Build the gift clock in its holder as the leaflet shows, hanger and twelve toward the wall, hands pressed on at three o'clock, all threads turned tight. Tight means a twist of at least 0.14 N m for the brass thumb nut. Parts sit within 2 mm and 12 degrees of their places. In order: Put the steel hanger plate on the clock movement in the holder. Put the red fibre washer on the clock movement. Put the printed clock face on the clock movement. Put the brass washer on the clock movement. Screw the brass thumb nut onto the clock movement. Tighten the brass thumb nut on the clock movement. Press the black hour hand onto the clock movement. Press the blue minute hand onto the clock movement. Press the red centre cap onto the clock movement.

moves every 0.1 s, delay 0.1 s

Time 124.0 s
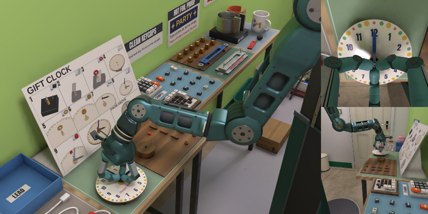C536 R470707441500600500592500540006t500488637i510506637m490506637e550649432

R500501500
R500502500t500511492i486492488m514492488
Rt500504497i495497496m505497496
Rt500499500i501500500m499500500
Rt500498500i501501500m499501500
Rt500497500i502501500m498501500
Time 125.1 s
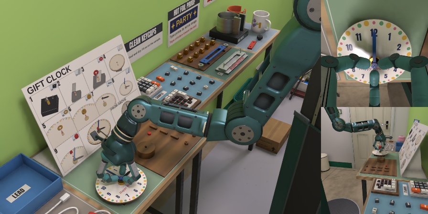C536 R470708441500600500592500540017t500483637i515509637m485508637e550649432

hold
R500496500
R501492501
R502490505500499500500
R504491512500498500500t500498500i501501500m499501500
R507494525500496500500
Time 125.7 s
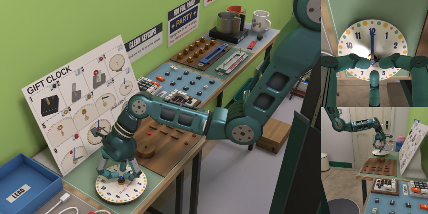C536 R471705442500600500591500541018t500483637i515509637m485509637e551649432

R511498536500494500500
R514501544500493500500
R515503548500492500500
R515504550500491500500
R515504550500491500500
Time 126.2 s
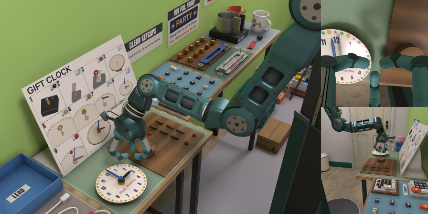C536 R478705463499600500586501551021t500481636i516509637m484509637e551649439

R516504549501492499500
R515503548501492499500
R515503548500492500500
R514502545500492500500
R511502536501494500500
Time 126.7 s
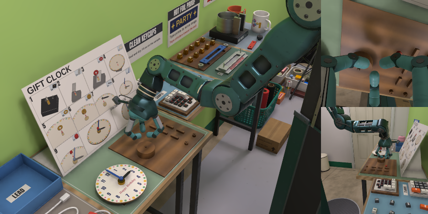C536 R486707489499600499577501564021t500481636i516509637m484509637e547643453

R508502526501496500500
R506501516500497499500
R503500509
R501500504
hold
